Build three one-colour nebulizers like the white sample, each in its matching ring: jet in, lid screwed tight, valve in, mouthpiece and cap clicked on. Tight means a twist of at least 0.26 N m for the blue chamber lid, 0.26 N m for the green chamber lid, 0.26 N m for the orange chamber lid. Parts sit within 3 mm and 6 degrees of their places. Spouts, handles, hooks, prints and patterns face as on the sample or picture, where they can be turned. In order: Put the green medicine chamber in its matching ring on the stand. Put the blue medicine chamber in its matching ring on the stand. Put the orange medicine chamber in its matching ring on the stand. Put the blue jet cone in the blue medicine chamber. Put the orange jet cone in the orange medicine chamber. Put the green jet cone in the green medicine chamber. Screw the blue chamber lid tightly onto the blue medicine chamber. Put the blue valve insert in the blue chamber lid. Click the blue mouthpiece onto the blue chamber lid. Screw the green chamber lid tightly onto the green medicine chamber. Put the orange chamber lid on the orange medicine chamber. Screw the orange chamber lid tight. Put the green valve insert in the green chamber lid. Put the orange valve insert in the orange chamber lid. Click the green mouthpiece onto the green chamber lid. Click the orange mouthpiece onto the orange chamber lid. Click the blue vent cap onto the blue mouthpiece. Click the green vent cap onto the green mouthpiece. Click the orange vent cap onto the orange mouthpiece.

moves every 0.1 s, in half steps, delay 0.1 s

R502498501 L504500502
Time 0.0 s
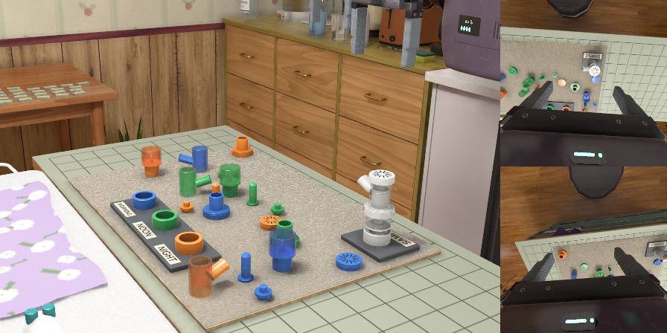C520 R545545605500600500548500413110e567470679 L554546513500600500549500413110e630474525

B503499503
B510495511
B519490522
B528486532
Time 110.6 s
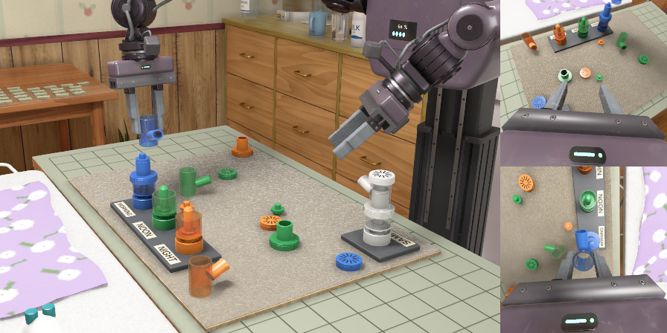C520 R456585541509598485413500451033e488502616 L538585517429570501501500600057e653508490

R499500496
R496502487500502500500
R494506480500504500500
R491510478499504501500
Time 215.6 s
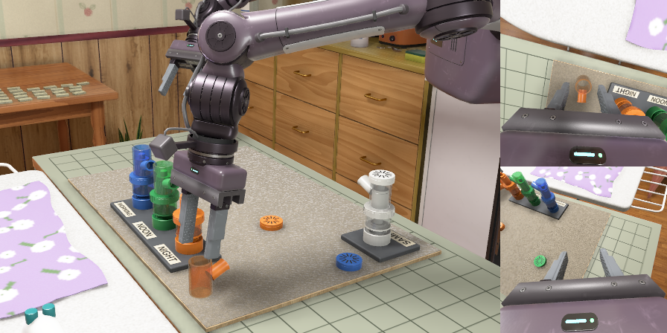C520 R460585608464571439414500551058e554524684 L484604463486598489436500577051e566517467

L502534500
L502538500500502500500
L504534500
L504524500
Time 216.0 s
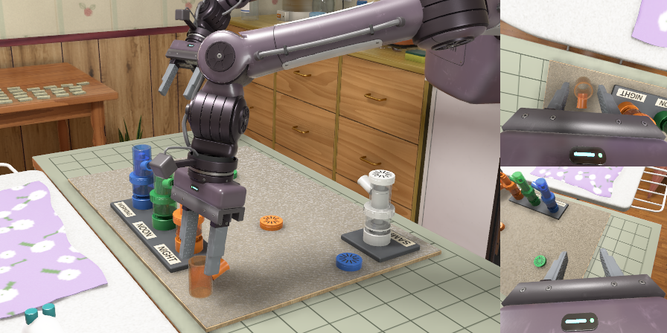C520 R460585608464571439414500551058e554524684 L484612463487598489437500577051e565520467

L504514500
L504506500
hold
L502498500500500500476
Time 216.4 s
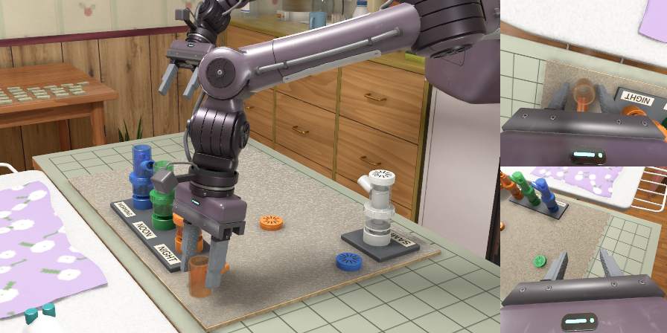C520 R460585608464571439414500551058e554524684 L484616463486598489437500577051e564522467

hold
hold
hold
hold
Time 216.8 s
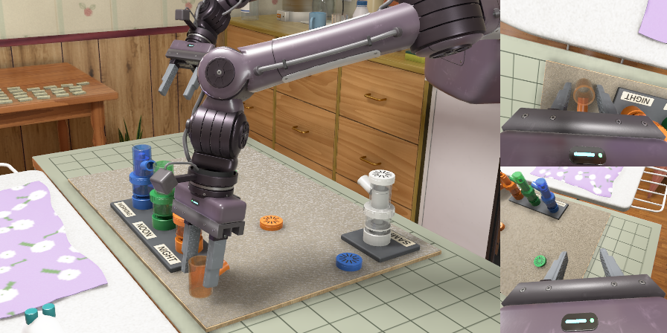C520 R460585608464571439414500551058e554524684 L484616463487598489437500577036e564522468

hold
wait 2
L504492500500500500490
L504486500
L502476502500502500500
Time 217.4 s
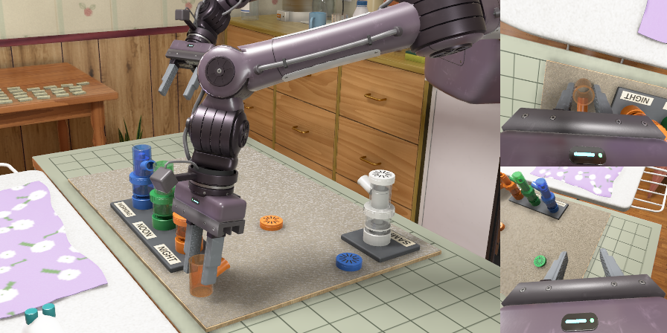C520 R460585608464571439414500551058e554524684 L484615463487598489437500578033e564522468

L502466506500508500500
L501456514500520500500e500470506
L498448522500534500500e500468506
L494444532500552500500e502470506
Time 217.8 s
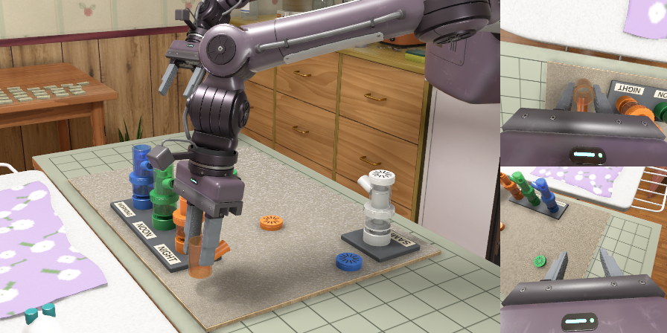C520 R460585608464571439414500551058e554524684 L483607465485598490446500584033e565518467

L493442540500566500500
L493442546500574500500
L490442549500578500500
L490444551500582500500
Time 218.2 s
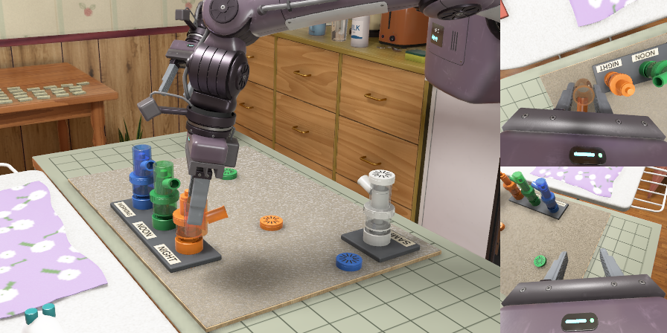C520 R460585608464571439414500551058e554524684 L481595474482598499494500600033e567510467

L492446550500582500500
L495456548500580500500
L494466550502580500500
L495482546500574498500
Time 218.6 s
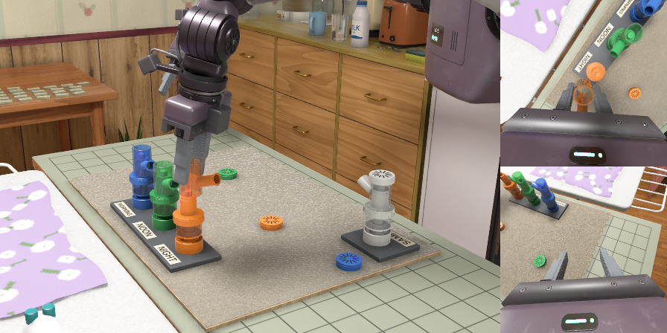C520 R460585608464571439414500551058e554524684 L479584485485598509553500585033e565503472

L495494538500564500500e471502542
L498502528500550500500e476514530
L501506518500536500500e478520522
L503508510500520500500
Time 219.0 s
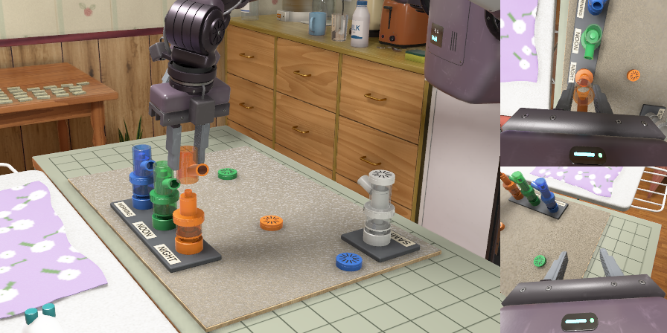C520 R460585608464571439414500551058e554524684 L477583493491599515584500554033e561502479

L506508504500508500500
hold
L504500498
hold
hold
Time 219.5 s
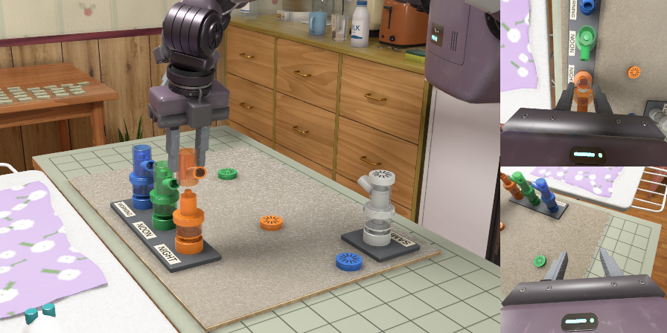C520 R460585608464571439414500551058e554524684 L477584494492598515588500548033e559503480

L506506498502500506500
L508512499501500512500
L508516497501502514500
L508516499503502514500
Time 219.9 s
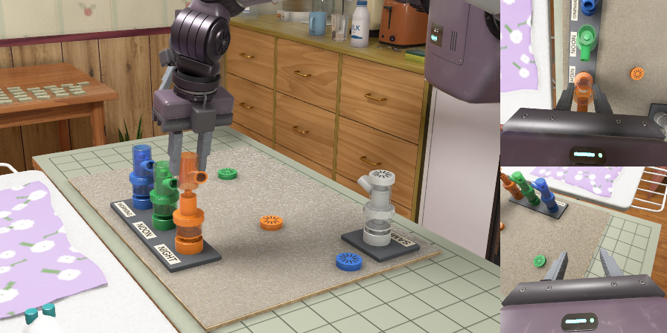C520 R460585608464571439414500551058e554524684 L478586494486598515588505548033e562504476

L506516500503500512500
L504514500
L502510500
L500506500
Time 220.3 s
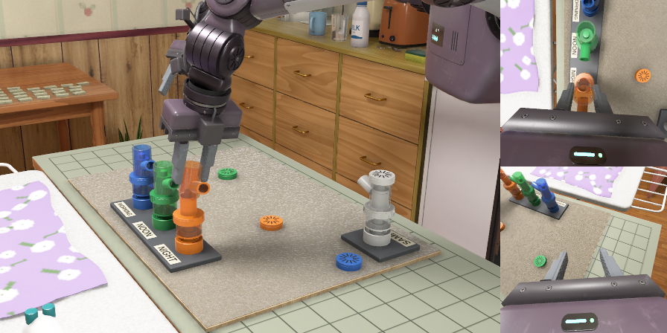C520 R460585608464571439414500551058e554524684 L478590494480596517587510548033e566506469

L500504500498500498500
L500504500498500496500
L500506500499500486500
L500506500498500478500
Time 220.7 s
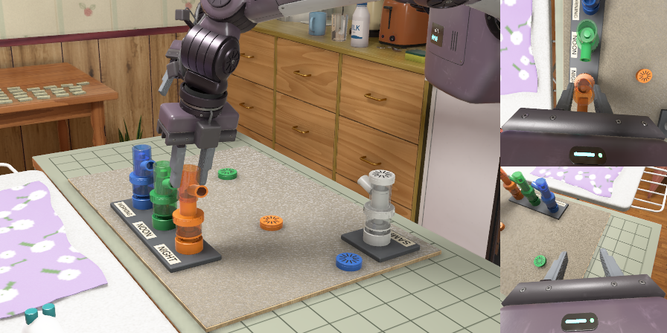C520 R460585608464571439414500551058e554524684 L478591494483597516588507547033e565507471

hold
L502500502498500496500
L506498498
hold
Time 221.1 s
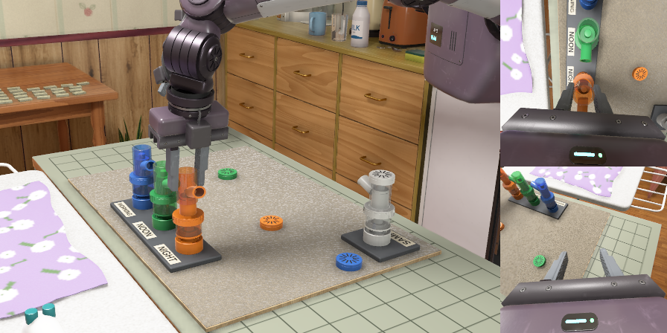C520 R460585608464571439414500551058e554524684 L477592494492599515588500547033e558507479

hold
hold
L502504500
L504508498
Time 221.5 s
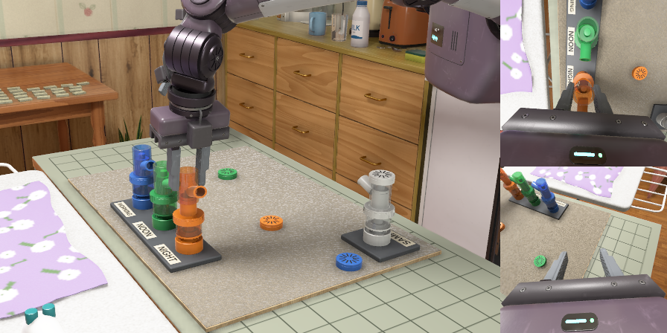C520 R460585608464571439414500551058e554524684 L477592494492599515588500547033e559507479

L504514498
L506522498
L506530498500500498500
L506538496
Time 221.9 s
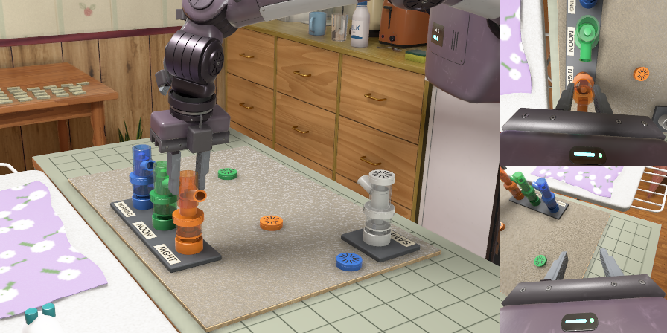C520 R461584608463570439414500551058e554524684 L477594494491598515588500547033e558508479

L504540496
L506548494
L508550495
L508554495
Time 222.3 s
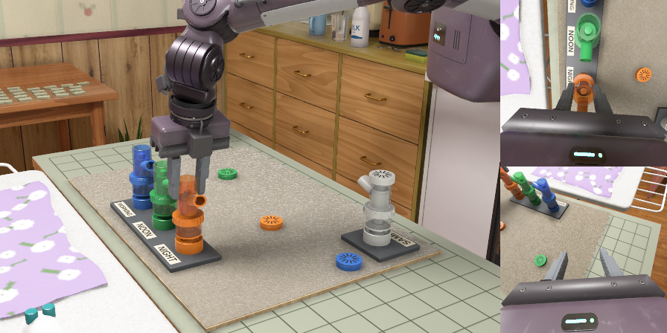C520 R461584608463570439414500551058e554524684 L477596494491598516588501547033e558510480

hold
hold
hold
L506530496
